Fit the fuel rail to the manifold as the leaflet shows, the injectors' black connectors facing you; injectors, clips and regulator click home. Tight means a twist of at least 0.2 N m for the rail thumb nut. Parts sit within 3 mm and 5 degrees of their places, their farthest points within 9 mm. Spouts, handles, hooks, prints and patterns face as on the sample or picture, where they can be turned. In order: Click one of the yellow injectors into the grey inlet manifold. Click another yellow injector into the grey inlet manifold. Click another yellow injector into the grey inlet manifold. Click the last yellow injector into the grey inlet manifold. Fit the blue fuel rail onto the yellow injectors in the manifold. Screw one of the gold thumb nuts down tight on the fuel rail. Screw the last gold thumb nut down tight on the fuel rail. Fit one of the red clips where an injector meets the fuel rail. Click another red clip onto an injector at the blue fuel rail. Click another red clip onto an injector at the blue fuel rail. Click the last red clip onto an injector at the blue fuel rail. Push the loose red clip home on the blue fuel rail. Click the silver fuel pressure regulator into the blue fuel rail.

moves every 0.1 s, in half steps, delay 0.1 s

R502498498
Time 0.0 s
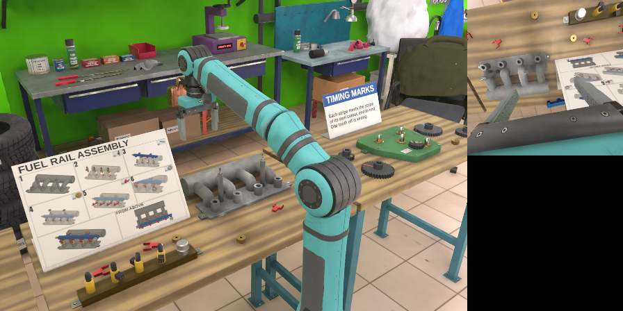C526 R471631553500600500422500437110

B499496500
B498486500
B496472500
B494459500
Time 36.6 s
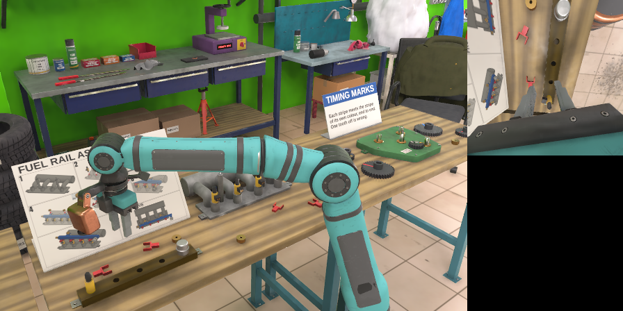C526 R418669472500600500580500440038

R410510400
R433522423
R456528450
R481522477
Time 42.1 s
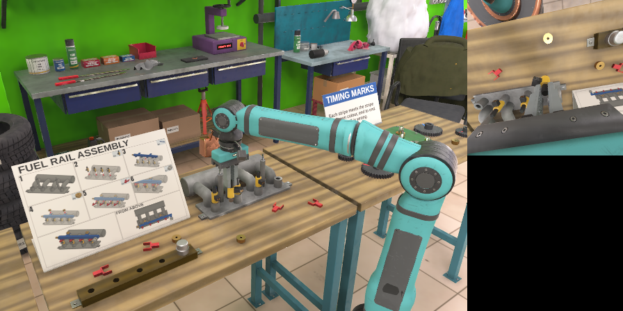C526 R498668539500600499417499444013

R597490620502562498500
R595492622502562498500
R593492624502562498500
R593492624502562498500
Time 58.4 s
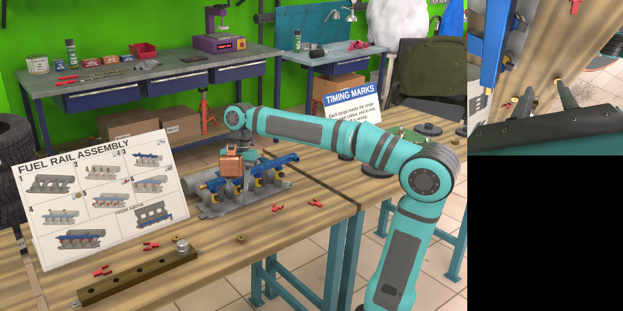C526 R500673533496598482597500477046

R514560394526454499500
R513570418522460499500
R508568448514474501500
R505556474508484500500
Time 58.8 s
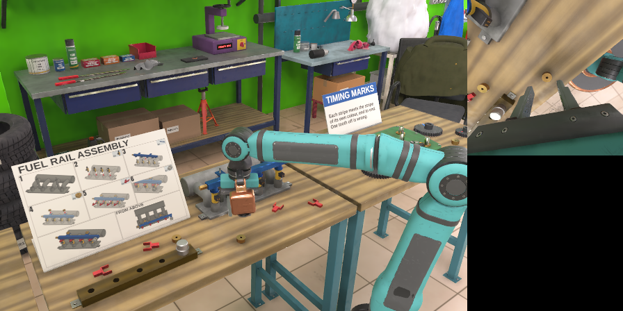C526 R502684515500600498600500505046

R502534490
hold
hold
hold
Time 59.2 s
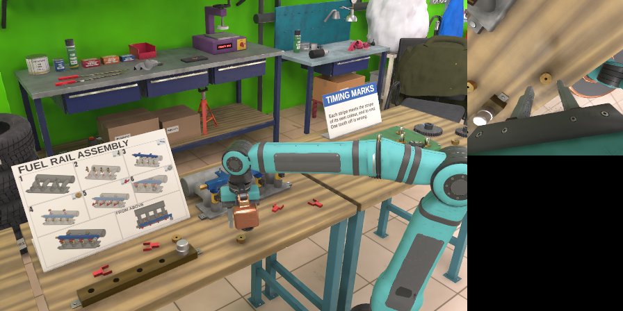C526 R503691513500600500599500510046

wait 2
R502514500
R504532500500502500500
R504550498
R504558498
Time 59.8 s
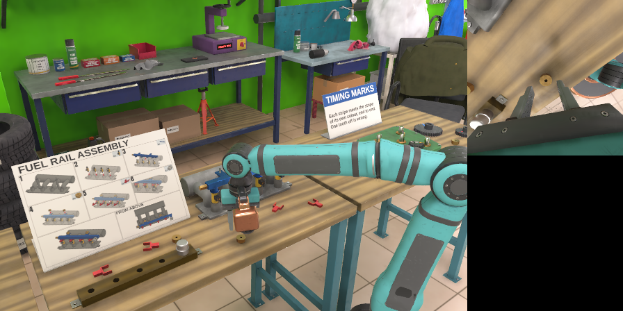C526 R503694513500600500600500509046

R502552498
R502540498
R502522498
hold
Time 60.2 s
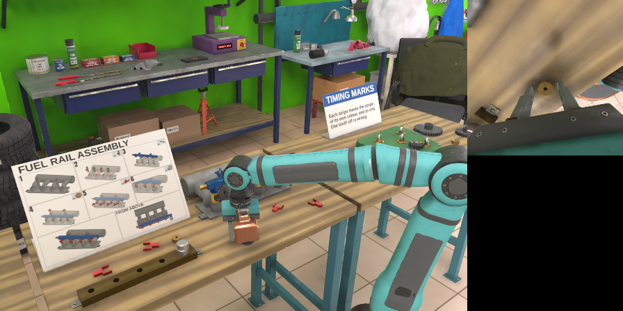C526 R503704513500600500600500509046

R502500500
hold
R502498500500502500460
R502498498500502500460
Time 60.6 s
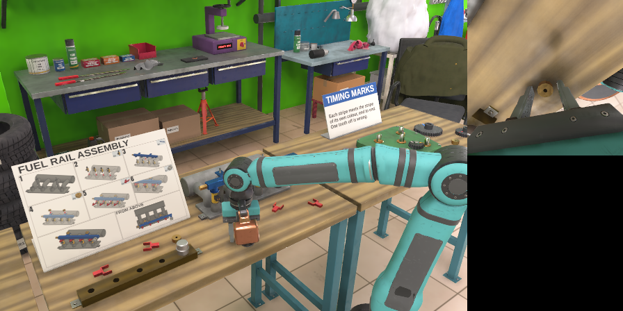C526 R503704513500600500600500509042

R502498498500500500469
hold
hold
hold
hold
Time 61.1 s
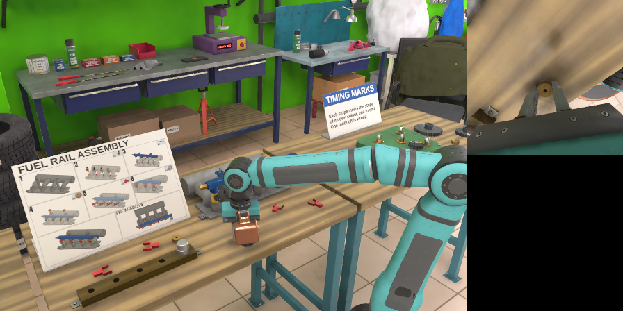C526 R503704513500600500600500509028

R500474502500498500500
R500450508500494500500
R493424526500488502500
R488412546500480500500
R479412567500476500500
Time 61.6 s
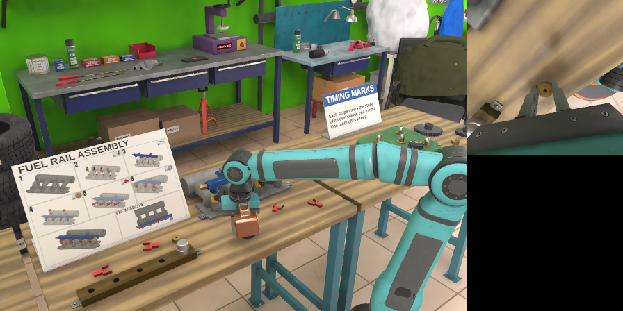C526 R503697514500600500599500512028

R475418583500474500500
R472430593502474500500
R470434599502472500500
R470438601502472500500
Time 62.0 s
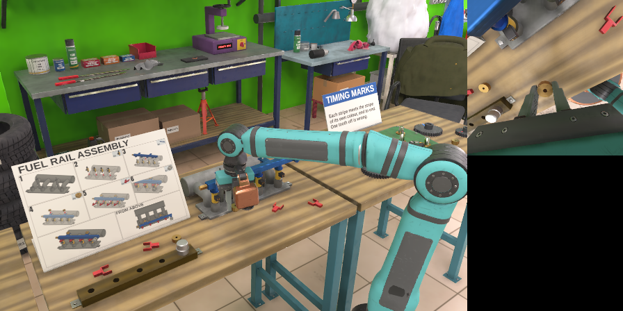C526 R498682528500600499596501528028

R468440603502472500500
R470442603502474500500
R470444601502472500500
R470450599502472500500
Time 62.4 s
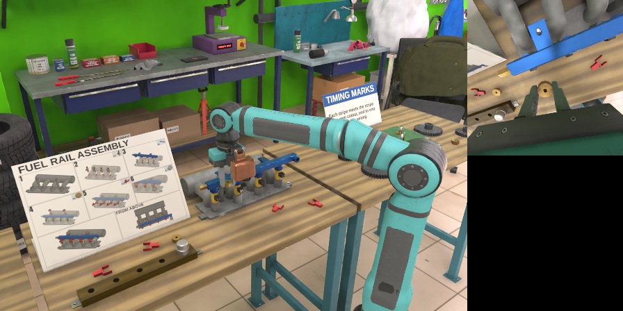C526 R492671547500600499589501545028

R472458593502474500500
R479480573502478500500
R486500549500484500500
R495508524500490500500
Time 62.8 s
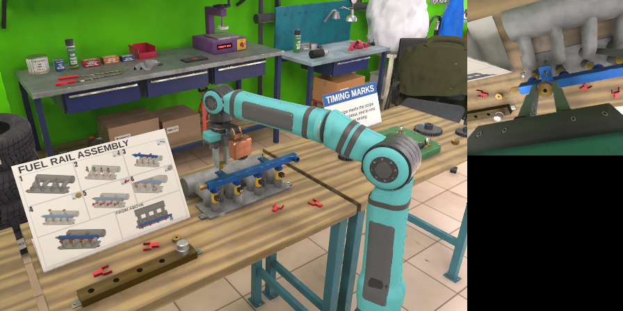C526 R487664564500600499581501559028

hold
hold
hold
R500506498
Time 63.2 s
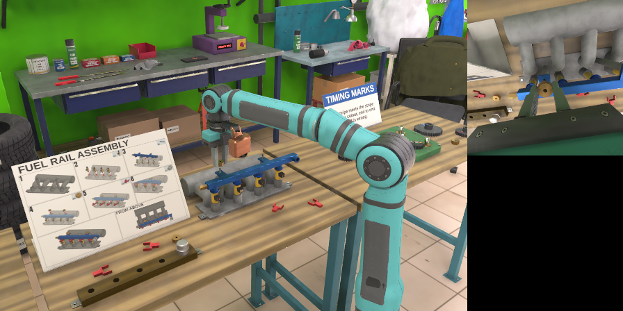C526 R486665567500600499578500563028

R500514498502500500500
R500520498
R502520498
R502520498
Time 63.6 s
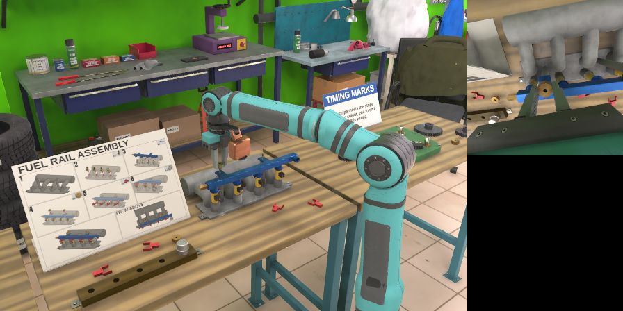C526 R486668567500600500578500563028

R502518498
hold
R502504498
hold
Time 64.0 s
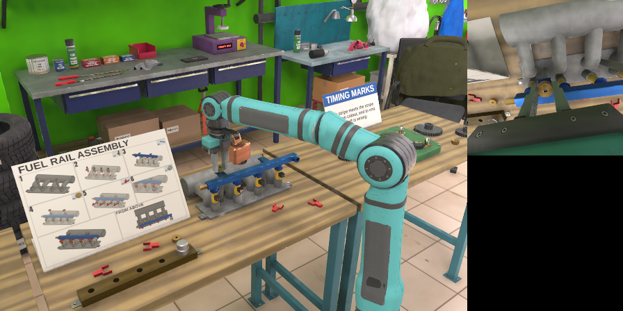C526 R486671567500600500578500562028

hold
R502502498498546500500
R502502498498592500500
R502502498500626500500
R502502498500632500500
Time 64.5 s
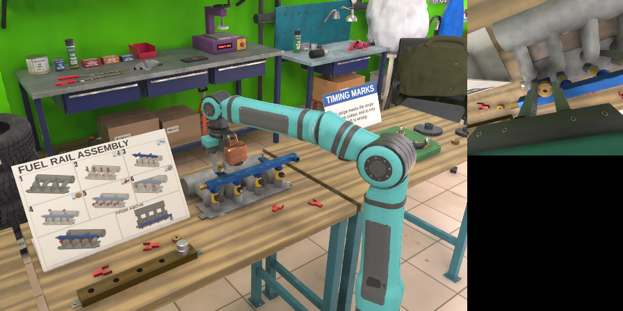C526 R486671567500600500591500542028

R502502498498632502500
R502502498500632502500
R502502498500632502500
R502502498500632500500
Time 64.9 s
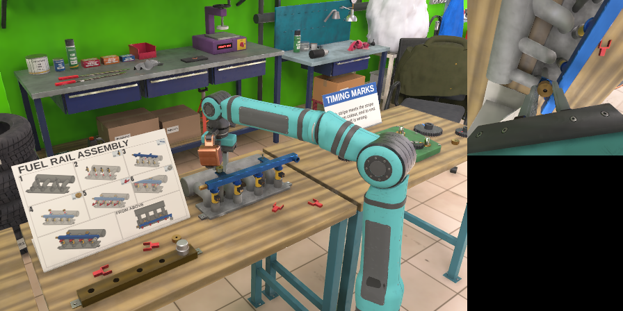C526 R486671567500600500592500461028

R502502498500632502500
R502502498500632502500
R502502498500634502500
R502502498500634500500
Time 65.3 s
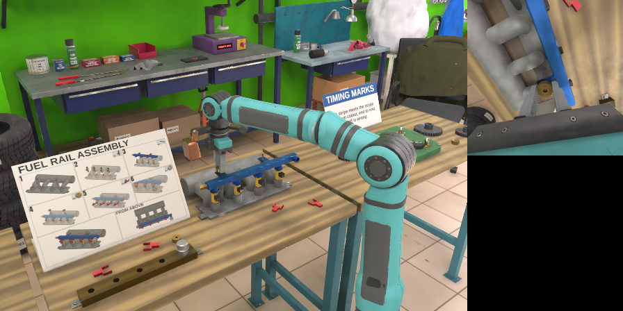C526 R486671567500600500533500406028

R502502498500632500500
R502502498500632500500
R502502498500632500500
R502502498500632500500
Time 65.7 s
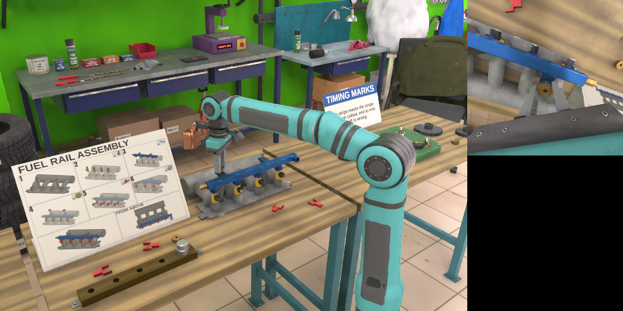C526 R486671567500600500453500412028

R502502498500632500500
R502502498500632500500
R502502498500634500500
R502502498500634500500
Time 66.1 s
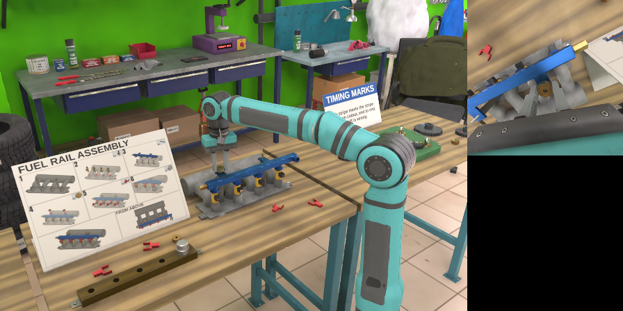C526 R486671567500600500403500476028

R502502498500632500500
R502502498500632500500
R502502498500632500500
R502502498500634500500
